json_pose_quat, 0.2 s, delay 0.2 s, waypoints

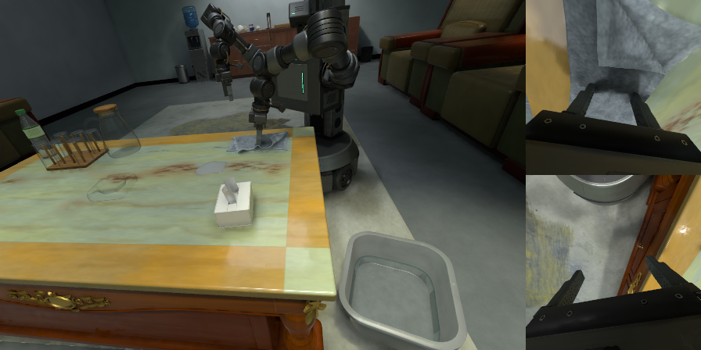R 390 -200 594, 1 0 -100, 34 94 0, 110. L 487 149 478, 15 -12 -98, 63 78 0, 65. Camera 1017 901 875, -49 -70 -53, -77 63 -12
{"right": {"position": [0.390, -0.200, 0.594], "rotation": [0.004, 0.174, 0.985, 0.001], "gripper": 0.110}, "left": {"position": [0.487, 0.149, 0.478], "rotation": [0.093, 0.332, 0.938, -0.033], "gripper": 0.065}}

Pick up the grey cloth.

{"right": {"position": [0.391, -0.199, 0.595], "rotation": [0.000, 0.169, 0.986, 0.000]}, "left": {"position": [0.489, 0.148, 0.474], "rotation": [0.088, 0.331, 0.939, -0.033], "gripper": 0.045}}
